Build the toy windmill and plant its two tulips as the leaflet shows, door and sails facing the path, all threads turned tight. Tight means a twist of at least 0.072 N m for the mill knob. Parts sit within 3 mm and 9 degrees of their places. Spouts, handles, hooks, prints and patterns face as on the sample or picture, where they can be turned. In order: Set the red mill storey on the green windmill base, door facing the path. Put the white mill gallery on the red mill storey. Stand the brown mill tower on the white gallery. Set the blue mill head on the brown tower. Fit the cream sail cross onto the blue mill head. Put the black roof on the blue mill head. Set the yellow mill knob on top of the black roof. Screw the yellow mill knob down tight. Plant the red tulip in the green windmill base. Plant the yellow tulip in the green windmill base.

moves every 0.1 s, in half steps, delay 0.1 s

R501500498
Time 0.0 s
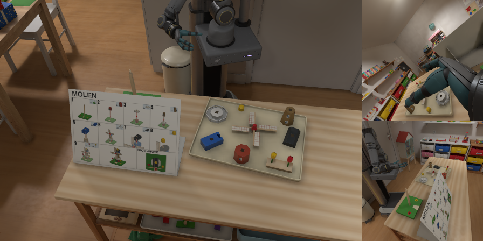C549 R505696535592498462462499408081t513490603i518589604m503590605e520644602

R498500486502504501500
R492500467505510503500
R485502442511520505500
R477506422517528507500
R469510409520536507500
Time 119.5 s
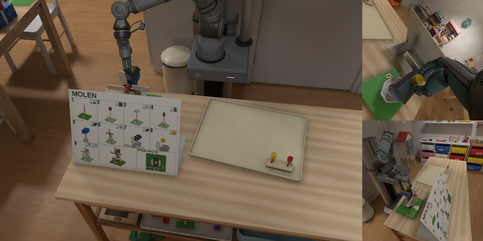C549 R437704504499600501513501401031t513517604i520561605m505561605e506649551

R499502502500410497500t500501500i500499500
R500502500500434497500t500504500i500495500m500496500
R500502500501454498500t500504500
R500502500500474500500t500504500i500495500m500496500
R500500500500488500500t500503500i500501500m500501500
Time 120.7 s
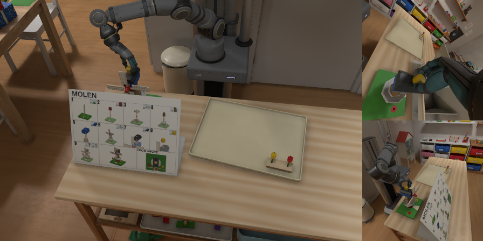C549 R437705504500600500575500434022t513525604i520560605m505559605e489662544

R502500497500526500500
R501500498500556500500t500508498m500496499e546464508
R501498498500586500500
R501498498500608500500t500509498
R501498498500616500500t501511497i500496499
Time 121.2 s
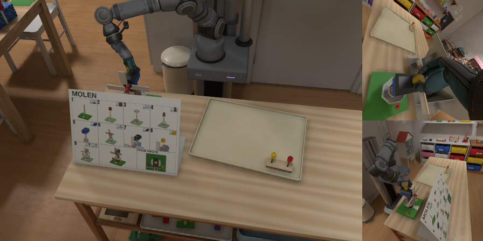C549 R437705503500600500551500414019t513525604i520557605m505556604e496656546

R501498498500618500500
R500500500502618501500e583456566
R500500500502620501500
R501502498500620500500t503510497e565480544
R500502497499618502500e575500487
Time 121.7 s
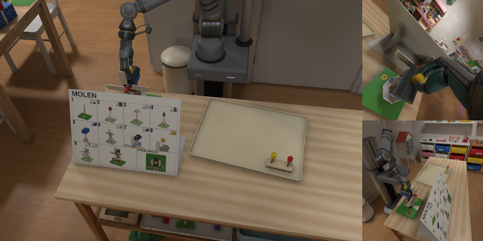C549 R437705504501600501462501408018t512526604i520557605m505556604e515644559

R498500496500618503500
R499496494502618504500
R499496494500620503500
R498496496500620503500
R497498498500620503500
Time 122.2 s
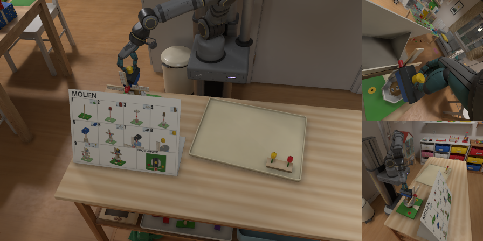C549 R438705504501600500401501485018t513526604i520557605m505555604e536658536

R497500498503620502500
R498500499502620501500
R497500500502608501500
R497500500503590500500t502508498
R497500500503568500500t501504499i499498500m500499500
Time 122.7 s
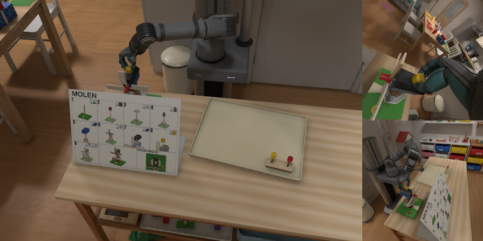C549 R438705503500600499422500563018t512526604i520558605m505555604e530674521

R497500500501548498500t500499500i500501500m500501500e448526487
R499500502500518500500t500499500
R499500502501488498500t501499500i500502500m500502500
R499498502501450498500t501500500i500503500m500503500
R499498502500416500500t501500499i500503500m500503500
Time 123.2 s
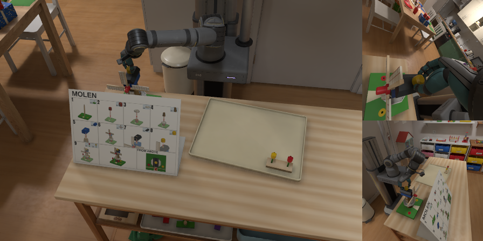C549 R438705503500600500444500583023t511522604i520559605m505556605e522679519

R499498502500392500500i500501500
R500500503502384501500i500498500e568426563
R499500502502382501500i500498500
R497500500502382501500
R497500500500382500500t500501500
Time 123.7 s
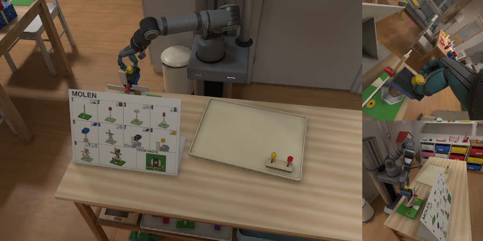C549 R438705504501600500402501518026t513521604i520559605m505559605e537664530

R497502500500382500500
R497502500500384500500e407418640
R497500500500388500500t500499500e404450611
R498496499497388500500t500497500i500501500m500501500
R498492499497386500500t500497501
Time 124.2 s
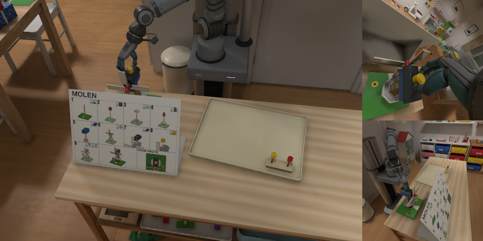C549 R438706504501600501426502433025t513522604i520559605m505559605e523644559

R498494499497382500500
R498498496498380499500t500498501i500501501m500501501
R498502496498380499500t500499500e417552426
R498502499500382497500
R500504500500390497500
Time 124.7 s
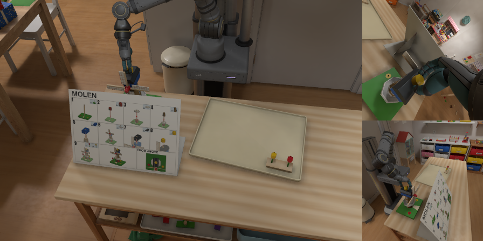C549 R437704503499600501509501400030t512518605i520561606m505561605e507649552

R499504502500406497500
R499502502500428497500t500505500i500493500m500494500
R500502500500450500500
R500500500500470500500i500493499m500494499
R500500500500486500500t500504500i499498499m500499499
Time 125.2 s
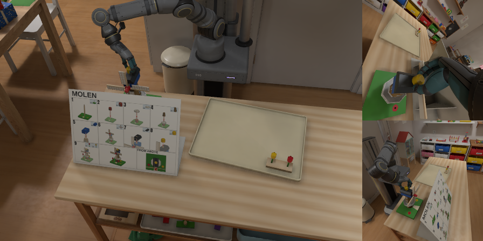C549 R437705503500600500571500429024t513521604i521557606m505557606e491660545

Rt500499500i499497499m500499499
Rt500503499i499495499m500497499
Rt501508498i499492499m500494499
Rt501510497i499492498m500493498
R500500500500508500500m500494498
R500500500500522500500t501509498
